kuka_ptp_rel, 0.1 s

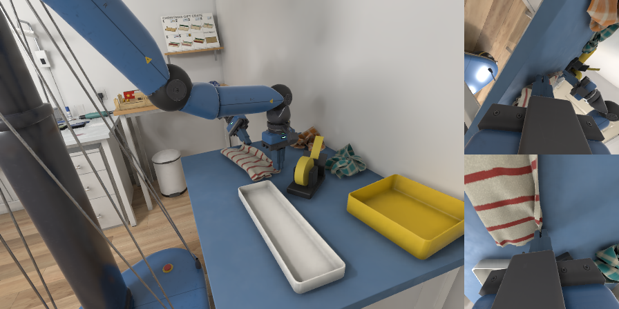R joints -18 26 56 2 -82 -85, 555 -50 24, -1 4 -100, 97 22 0, 2. L joints 20 18 49 55 -85 -1, 521 182 26, 16 -81 -56, 46 -44 77, 2. Torso joints 753. Base. Camera 275 -688 397, 18 89 -42, 97 -24 -10

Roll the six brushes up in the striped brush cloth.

R: GRIP(18.3)
L: GRIP(0.3)
